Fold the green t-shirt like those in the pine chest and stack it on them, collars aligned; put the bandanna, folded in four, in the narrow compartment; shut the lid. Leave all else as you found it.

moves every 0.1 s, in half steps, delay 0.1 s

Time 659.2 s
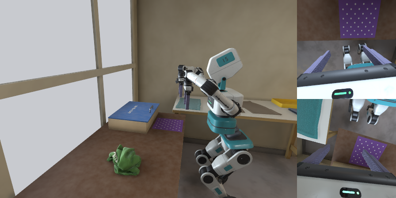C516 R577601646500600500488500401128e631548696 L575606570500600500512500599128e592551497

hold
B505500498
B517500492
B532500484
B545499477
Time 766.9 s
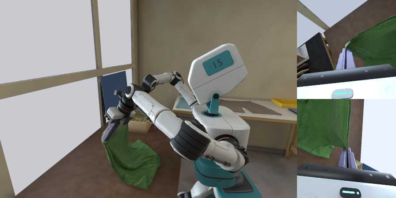C516 R464595489447584512424447538003e544544542 L449595416447584511554523581003e526556349

R527502537500508498500 L507500541500508500500 B507500517
R524500535500508500500 L505498540500508500500 B506500515
R521498528502506500500 L503498532500506500500 B505500513
R518500525502506500500e520496514 L502500528500506500500 B504500510
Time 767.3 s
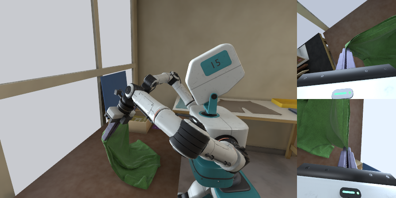C516 R465595490447584512425447539003e540544546 L448595418447584512555524580003e526556349

R513502522 L501500524 B502500507
R508498517500504500500 L501500520502504500500
R505498515 L498498517
R505500511500502500500 L496500511500502500500
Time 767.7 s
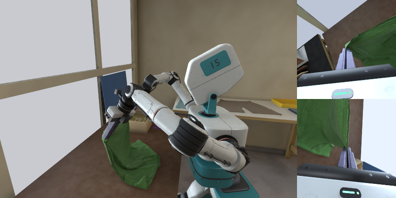C516 R466595493447584513425447540003e540544547 L448595420447584513556523580003e525555351

R504502507500502500500 L498500509
L501500504500502500500
hold
hold
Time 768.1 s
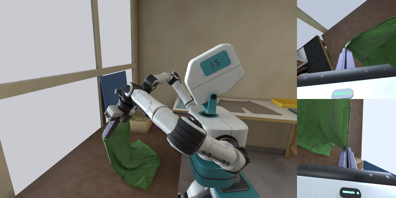C516 R466595494447584514426447541003e541544549 L448595422447584513557523579003e524555352

hold
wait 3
R474508504500496500500 L492508502500496500500
R448518508500492498500 L484518502498494498500
R441524509497490497500 L478524503497492497500
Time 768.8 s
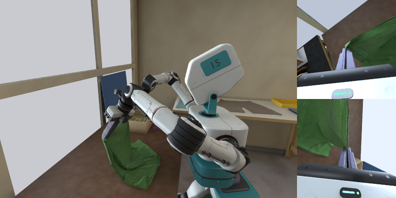C516 R463596494447584513425447539003e540545548 L447596422447584512556523580003e524555353

R443522509498490498500 L478524503498492498500
R444522508498490500500 L478524503498492498500
R446524506500490500500 L476526501498492498500
R448526506500490498500 L476528501498492498500
